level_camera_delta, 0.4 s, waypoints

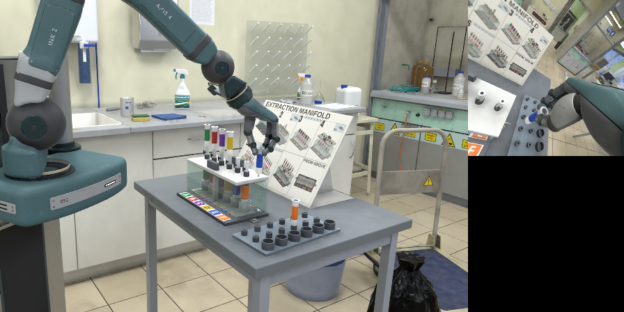R 74 257 1077, 2 100 3, 96 -3 28, 6, tips 16 35 124, 24 57 126, 6 55 125. Base. Camera 464, 1 25 97, 100 -3 0

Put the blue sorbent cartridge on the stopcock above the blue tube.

R461459580501479497494t501513496i498492497m500492497 B500500500
